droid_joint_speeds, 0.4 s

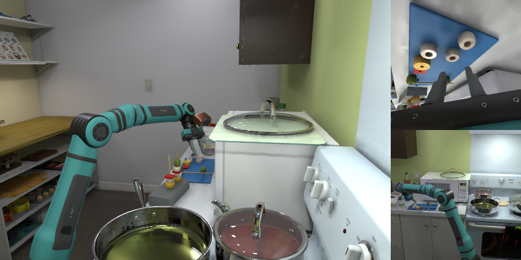R joints -55 21 75 -35 99 113, 592 549 66, 33 -52 -79, 85 53 1, 37. Base. Camera 642 -783 491, -5 97 -23, 100 5 -2

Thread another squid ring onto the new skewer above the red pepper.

[0.00, 0.00, 0.08, 0.01, -0.06, 0.05, 0.67, 0.000, 0.000, 0.000]
